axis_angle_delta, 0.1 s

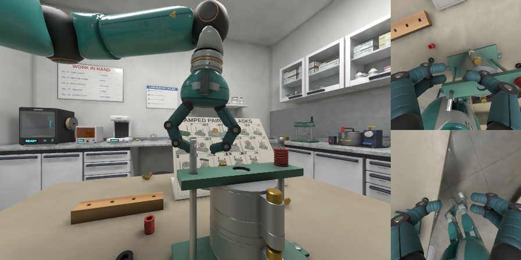R 435 -291 127, 1 0 -100, -57 -82 -1, 48, tips 0 -33 130, 12 33 131, -12 32 131. L 423 111 169, -1 7 -100, 29 -96 -7, 32, tips 0 25 130, 12 -24 131, -12 -24 130. Base. Head 21 0. Camera 189 32 212, 93 36 0, 36 -93 0

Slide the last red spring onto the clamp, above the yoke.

right position: 0.0 0.0 0.0; gripper: 4.8; thumb: 0.0 0.0 0.0; index: 0.0 0.0 0.0; middle: 0.0 0.0 0.0
left position: -0.7 4.7 -3.3; rotation: -0.07 0.46 -0.88 0.9; gripper: 3.2; thumb: 0.0 0.0 0.0; index: 0.0 0.0 0.0; middle: 0.0 0.0 0.0
base: 0.0 0.0 0.0
